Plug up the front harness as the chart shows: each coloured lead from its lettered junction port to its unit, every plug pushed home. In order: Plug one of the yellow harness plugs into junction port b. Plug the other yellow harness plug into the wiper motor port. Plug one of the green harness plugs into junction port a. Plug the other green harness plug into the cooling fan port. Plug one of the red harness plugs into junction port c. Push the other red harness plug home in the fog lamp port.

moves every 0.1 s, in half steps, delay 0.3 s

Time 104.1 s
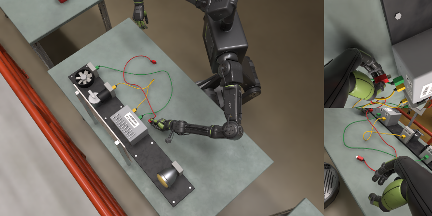C567 R465911572531595490470500405025t515527624i524566625m506567625r490540566l479539560e523887620 L473936414416504553498400505008t515464623i523441624m506441624r490457556l478458551e579873373

hold
L502498501
L501498503
hold
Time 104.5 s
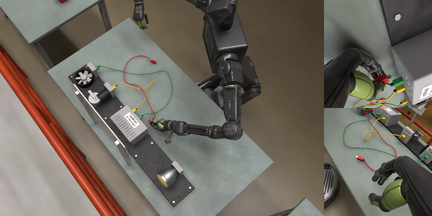C567 R465911572531595490470500405025t515527624i524566625m506567625r490540566l479539560e523887620 L473936414416504553498400505008t515464623i523441624m506441624r490457556l478458551e578874373

hold
hold
hold
L499500497503498499500t503476490i498512496
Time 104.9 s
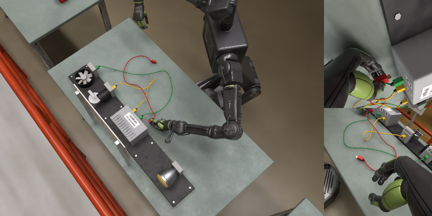C567 R465911572531595490470500405025t515527624i524566625m506567625r490540566l479539560e523887620 L473936414416504553498400505008t515464623i523441624m506441624r490457556l478458551e578874373

L496500494505498498500
L495498491506498496500
L495498491504498495500
L494500493504498497500
